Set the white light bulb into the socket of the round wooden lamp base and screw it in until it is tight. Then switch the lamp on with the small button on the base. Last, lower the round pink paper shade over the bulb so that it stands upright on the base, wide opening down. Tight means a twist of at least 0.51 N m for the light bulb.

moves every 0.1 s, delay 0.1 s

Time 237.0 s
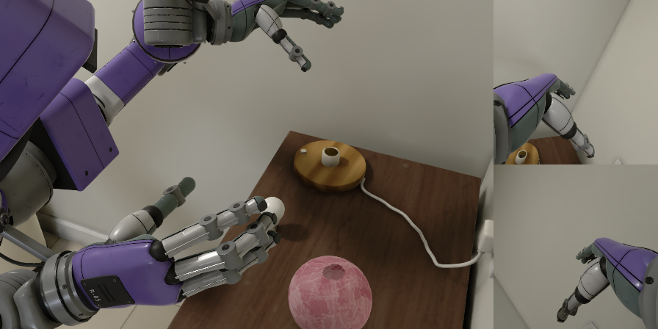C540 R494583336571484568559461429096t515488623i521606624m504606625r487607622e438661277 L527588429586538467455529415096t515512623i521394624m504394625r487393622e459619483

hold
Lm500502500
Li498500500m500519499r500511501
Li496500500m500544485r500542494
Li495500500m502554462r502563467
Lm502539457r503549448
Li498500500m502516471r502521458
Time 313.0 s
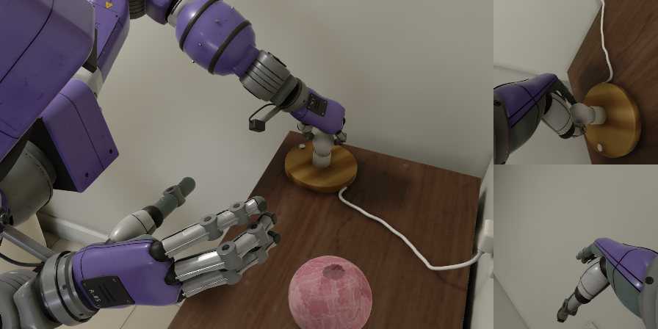C540 R494583336571484568559461429096t515488623i521606624m504606625r487607622e438661277 L540661464516586549405500530023t514479624i515426625m507456564r490458556e448587477

L501501499500483500500
L502501500501483500500
L502501500501483500500
L502501500500484500500t504483496
L501501500500490500500
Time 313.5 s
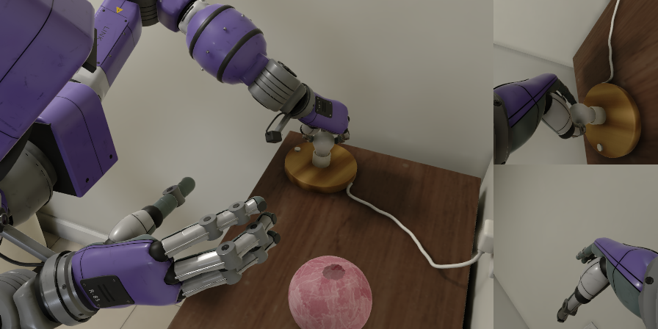C540 R494583336572484568559461429096t515488623i521606624m504606625r487607622e438661277 L540661464502586552400501503023t514479624i515427625m507455563r490457556e455591476

L500501501500496500500t504487498i501513498
Lt501496499i500504499
Lt500501500i500499500
Lt500501500i500499500
L500500500t500502500i500499500
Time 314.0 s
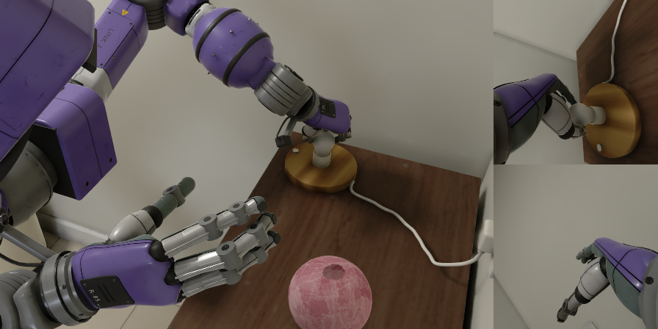C540 R494583336571484568559461429096t515488623i521606624m504606625r487607622e438661277 L540661464498586551400501494026t514481624i515424625m507455563r490457556e457591475

L500500500t500502500i500498500
Lt500506500i500495500m500500502r500501502
Lt501507500i500493500m500501506r500501505
Li500495500m500502507r500501505
Li500498500m500501507r500501506
Lm500500505r500501505
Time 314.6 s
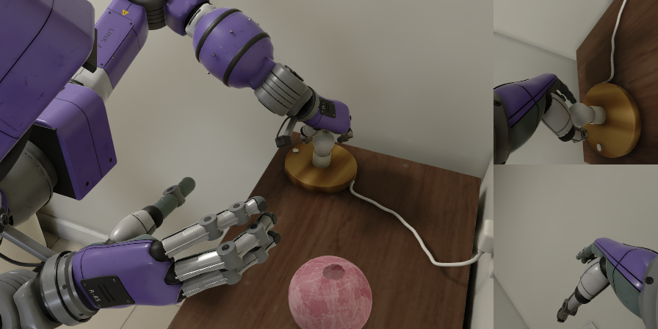C540 R494583336571484568559461429096t515488623i521606624m504606625r487607622e438661277 L540662464497586551400501494036t514488624i515417625m507457569r490459561e457591475

Lm500499504r500501504
hold
Lr500500501
hold
L500498499
L500488496
L500477493500499499500t500497500i500503500
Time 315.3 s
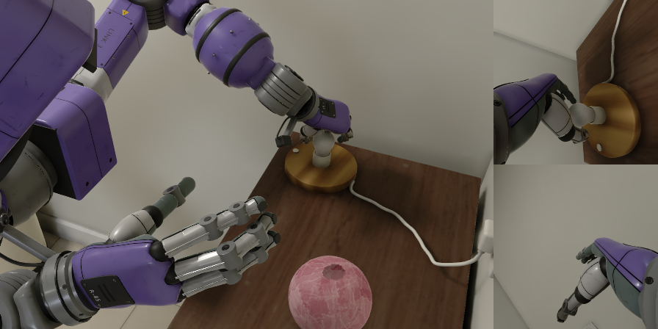C540 R494583336571484568559461429096t515488623i521606624m504606625r487607622e438661277 L540661464498586551400501494037t515489624i515417625m507456574r490460566e457591475

L496477497498498495500t500492500i500509500
L491484504495496490500t500488500i500512500
L488492511493494486500t500489500i500512500
L487498514493494484500t500491500i500512500
L487501514493494484500t500491500i500505500
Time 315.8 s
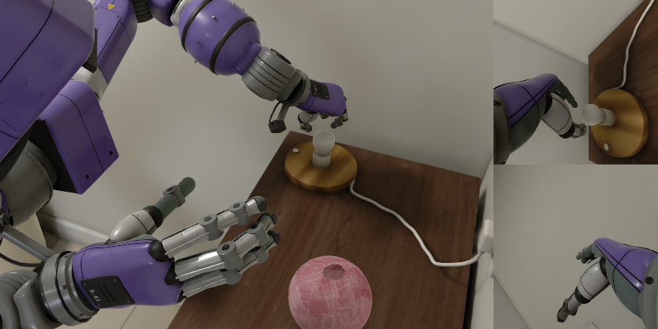C540 R494583336571484568559461429096t515488623i521606624m504606625r487607622e438661277 L537652464506588546402513488020t515478624i515429625m507456574r490460566e449589478

L487501514493494485500t500496500i500505500
L487501515493493485500t500497500i500503500
L487502514493494484500t501500500
L487502514493494484500t501493499i501507498m500500499r500500499
L488504514492494485500t500499500i500501500m499500500r500500501
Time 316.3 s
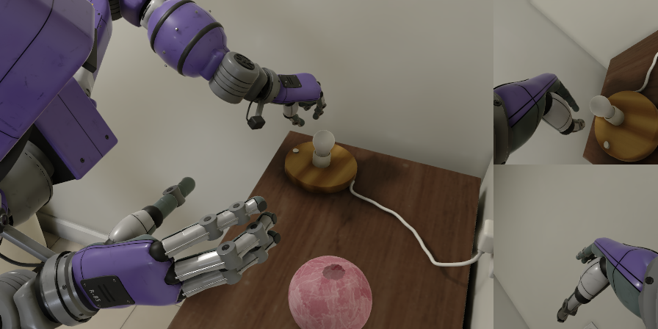C540 R494583336571484568559461429096t515488623i521606624m504606625r487607622e438661277 L531653471528589537411538475008t515470624i515438626m507456574r490460566e435591482

L491513510493494486500t500495499i501505499m500500499r500500499
L495522506495495488500t499501501i499497501m500500501r500500501
L500529501496496491500
L502529499497497493500
L502526498498498495500i500499500
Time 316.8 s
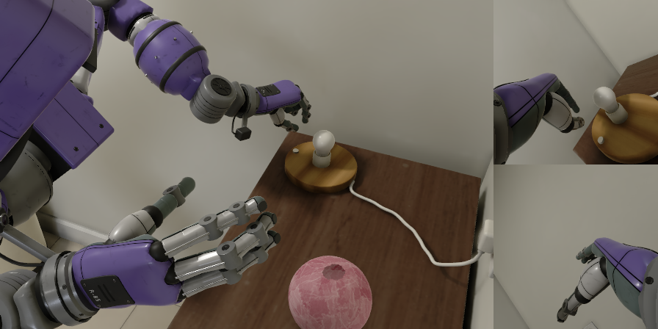C540 R494583336571484568559461429096t515488623i521606624m504606625r487607622e438661277 L528661475545584530425554462005t515468625i515440625m506456574r490460566e431599487

L501520499498498496500
L501512499
hold
hold
hold
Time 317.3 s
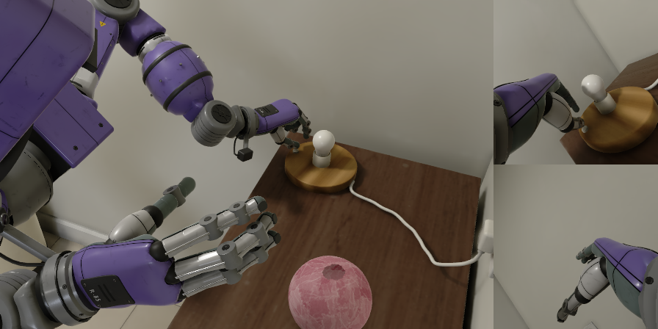C540 R494583336571484568559461429096t515488623i521606624m504606625r487607622e438661277 L529669474549582529429557458006t515468625i516439625m506456575r490460566e435605488

L500501501
L500503500500501500500
L500504500
L500504500
L500505500
L500506500
